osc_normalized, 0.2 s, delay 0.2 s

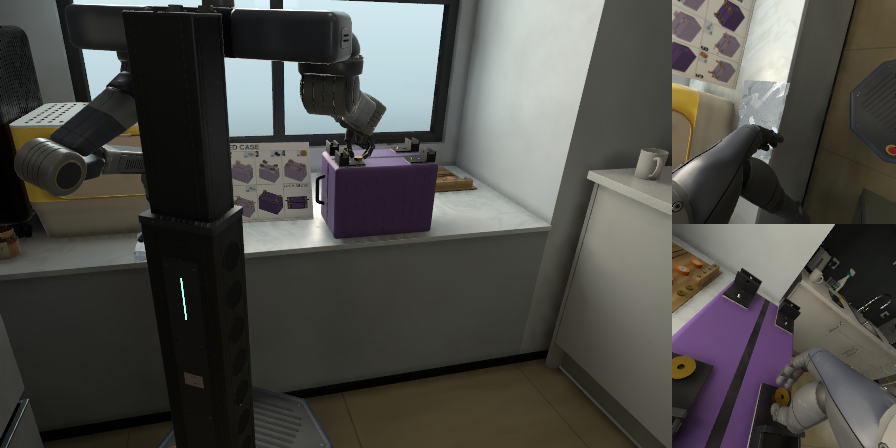R 649 -130 969, 0 -1 -100, 29 -96 1, 26, tips 14 26 124, 23 66 125, 6 68 126, -10 43 55, -22 42 51. L 128 306 812, -44 26 -86, -90 -4 44, 96, tips 15 12 123, 21 -106 124, 4 -106 125, -13 -107 122, -28 -104 102. Base. Camera -822 -504 1392, 87 26 -41, 30 -95 3

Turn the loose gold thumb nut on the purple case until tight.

[-0.006, -0.001, -0.005, 0.001, 0.004, 0.536, 0.42, 0.000, 0.000, 0.000, 0.000, 0.008, 0.000, 0.000, 0.000, 0.000, 0.000, -0.014, 0.027, 0.005, -0.014, 0.017, -0.001, -0.002, 0.001, 0.000, 0.000, 0.000, -1.00, 0.000, 0.000, 0.000, 0.000, 0.000, 0.000, 0.000, 0.000, 0.000, 0.000, 0.000, 0.000, 0.000, 0.000, 0.000, 0.000, 0.000, 0.000]
